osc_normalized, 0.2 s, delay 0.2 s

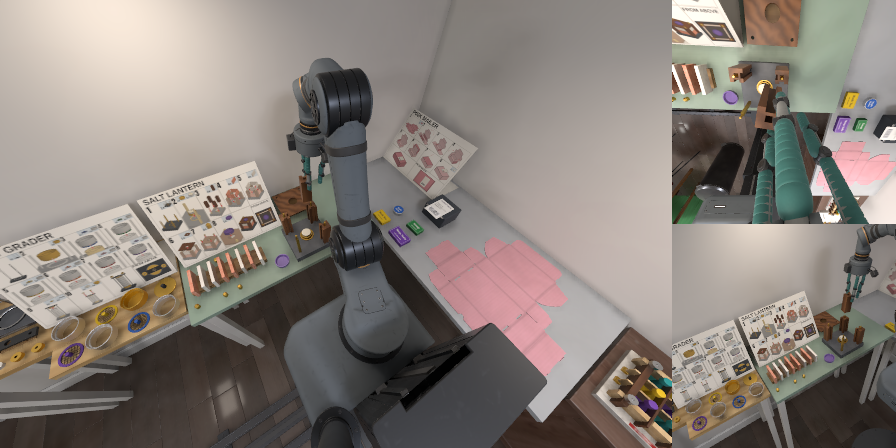R 554 -106 287, 4 6 -100, 70 -71 -2, 42. Base. Camera 2 131 840, 50 -31 -81, -52 -85 0

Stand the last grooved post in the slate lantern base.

[-0.174, 0.198, -0.024, -0.012, -0.005, 0.121, 0.47, 0.000, 0.000, 0.000]
